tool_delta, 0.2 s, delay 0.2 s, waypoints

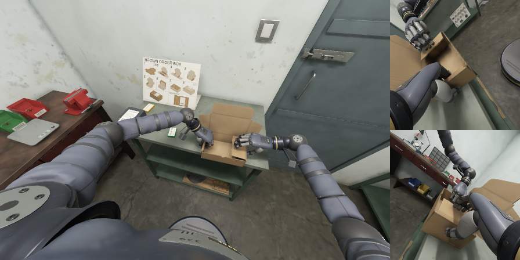R 235 561 342, -51 85 13, -82 -53 20, 60, tips 15 9 124, 21 83 125, 4 84 125, -12 84 121, -28 86 110. L 50 612 395, -3 100 3, -95 -4 30, 3, tips 17 -39 122, 17 -57 124, 3 -57 123, -12 -56 120, -28 -55 109. Base. Head 15 50. Camera 1473, 0 76 64, 100 0 0

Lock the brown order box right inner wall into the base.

R494495513524500500493t500502500i500491500m500498500r500491500l500494499 L500500509499501500497t504466481i503520491m502508497r500503499l501501499 B500500500 E499500
